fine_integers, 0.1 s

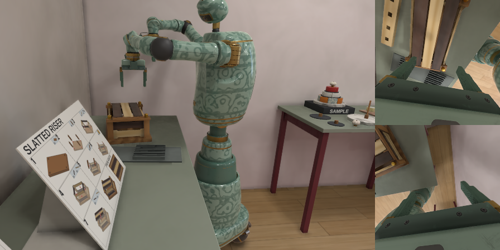R 361 -343 372, 0 -1 -100, -1 -100 1, 110. L 478 63 273, 1 0 -100, -99 -13 -1, 100. Base. Camera 431 1385 485, -17 -94 -31, -99 16 4
36111,-34330,37193,31341,-162,-57,11000,47783,6321,27268,-23569,20685,-95,9986,0,0,0

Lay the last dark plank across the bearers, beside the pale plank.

36150,-34361,37163,31332,-158,-57,11000,46928,6707,27723,-23603,20721,56,9986,1,-1,4
